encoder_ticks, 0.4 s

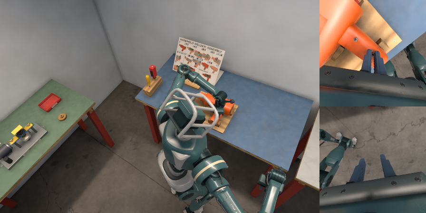R joints 72 95 -68 129 -86 92 2, 302 -389 157, 0 0 -100, 52 -85 0, 38. L joints 100 46 -109 117 -88 76 38, 397 173 99, -1 -1 -100, -51 -86 2, 8. Torso joints 427. Base. Camera -237 -529 1471, 18 58 -80, 89 -44 -12
2870,3134,1273,3512,1071,3098,2071,38,3188,2577,809,3375,1046,2914,2483,8,427,0,0,2048

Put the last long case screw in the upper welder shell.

2870,3134,1272,3512,1071,3098,2071,38,3185,2577,808,3376,1044,2912,2483,23,427,0,0,2048
